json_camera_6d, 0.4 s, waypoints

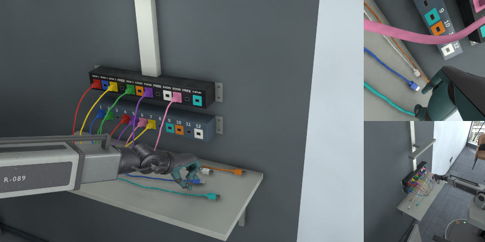R 32 189 1330, 47 77 43, 47 -63 61, 11, tips 15 26 122, 15 68 123, 6 36 87, -9 31 78, -18 32 70. Base. Camera 820, -5 -89 -46
{"arm": {"position": [0.032, 0.189, 1.330], "rotation": [-0.745, 0.086, 0.662, 0.472, -0.632, 0.614], "gripper": 0.011, "thumb": [0.015, 0.026, 0.122], "index": [0.015, 0.068, 0.123], "middle": [0.006, 0.036, 0.087], "ring": [-0.009, 0.031, 0.078], "little": [-0.018, 0.032, 0.070]}, "base": [0.000, 0.000, 0.000]}

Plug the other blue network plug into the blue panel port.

{"arm": {"position": [0.031, 0.188, 1.334], "rotation": [-0.731, 0.113, 0.673, 0.469, -0.633, 0.616], "gripper": 0.006, "thumb": [0.015, 0.030, 0.122], "index": [0.015, 0.063, 0.122], "middle": [0.006, 0.036, 0.087], "ring": [-0.009, 0.031, 0.078], "little": [-0.018, 0.033, 0.071]}, "base": [0.000, 0.000, 0.000]}
